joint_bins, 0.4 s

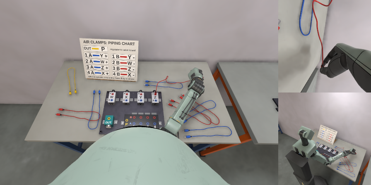R joints 36 24 80 14 -37 -84, 701 -449 86, 33 -80 -50, 93 36 3, 0, tips 19 42 149, 22 70 151, 8 54 76, -14 52 68. Torso joints 673. Base. Head 0 56. Camera 101 0 782, 56 0 -83, 0 -100 0

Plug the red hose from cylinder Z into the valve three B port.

128 128 129 128 127 128 0 128 128 128 128 128 128 128 128 128 128 128 128 128 128 128 128 128 128
